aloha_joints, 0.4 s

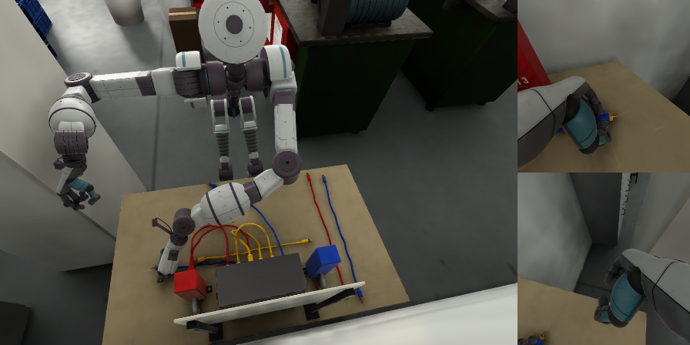R joints 146 106 -104 122 -112 84 -59, 549 -625 205, 50 35 -79, -1 -91 -41, 16, tips 24 33 133, 25 84 135, 9 54 93. L joints 108 -5 -96 72 -138 50 -81, 770 -416 3, -4 -48 -88, -100 10 -1, 1, tips 25 -42 132, 27 -71 135, 9 -54 86. Torso joints 390. Base. Camera 1073 -98 1069, -54 13 -83, 19 98 3
[1.879, -0.080, -1.680, 1.257, -2.410, 0.867, -1.420, 0.01, 0.025, -0.042, 0.132, 0.027, -0.071, 0.135, 0.009, -0.054, 0.086, 2.547, 1.845, -1.810, 2.121, -1.952, 1.470, -1.022, 0.13, 0.024, 0.033, 0.133, 0.025, 0.084, 0.135, 0.009, 0.054, 0.093, 0.390, 0.000, 0.000, 0.000]

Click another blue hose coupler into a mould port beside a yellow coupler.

[1.920, -0.139, -1.644, 1.222, -2.340, 0.888, -1.486, 0.00, 0.025, -0.048, 0.129, 0.029, -0.063, 0.131, 0.009, -0.054, 0.080, 2.546, 1.845, -1.812, 2.120, -1.953, 1.468, -1.023, 0.14, 0.024, 0.032, 0.133, 0.025, 0.085, 0.135, 0.009, 0.054, 0.093, 0.391, 0.000, 0.000, 0.000]
